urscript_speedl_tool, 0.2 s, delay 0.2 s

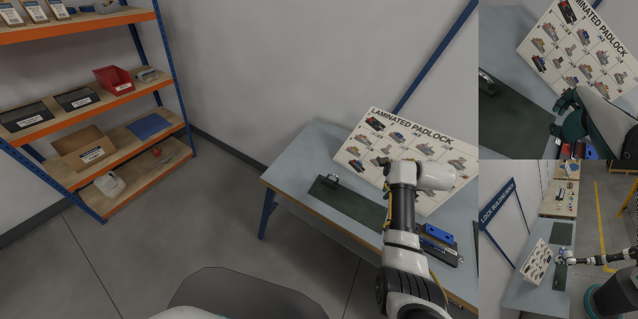R 554 575 366, -4 100 -8, 64 8 77, 22, tips 15 28 124, 23 65 125, 6 66 125, -10 41 66, -22 39 60. Base. Camera 691, 0 73 69, 100 0 0

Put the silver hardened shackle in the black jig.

speedl(in_tool([0.233, 0.009, -0.007, -0.15, 0.01, 0.00]), a=5)
rq_move(196)
set_thumb([0.000, 0.000, 0.000])
set_index([0.000, 0.000, 0.000])
set_middle([0.000, 0.000, 0.000])
set_ring([0.000, 0.000, 0.000])
set_little([0.000, 0.000, 0.000])
set_base([0.000, 0.000, 0.00])
